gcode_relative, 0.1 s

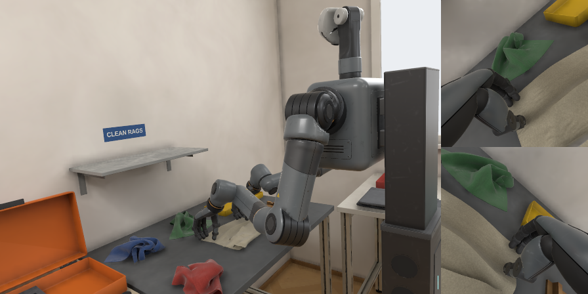R 541 -33 17, -2 0 -100, 100 8 -2, 27, tips 16 25 124, 26 69 125, 6 68 125, -15 69 121. L 525 186 17, -1 -1 -100, -100 -8 2, 28, tips 17 -25 124, 26 -71 125, 6 -69 124, -15 -69 121. Base. Camera -297 927 502, 69 -71 -13, -72 -69 -8

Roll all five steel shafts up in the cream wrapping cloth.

T1 G91 G1 X0.0 Y0.0 Z-1.5 A0.0 B0.0 C0.0 S28.5
T2 G91 G1 X0.0 Y0.0 Z-2.0 A0.0 B0.0 C0.0 S28.5
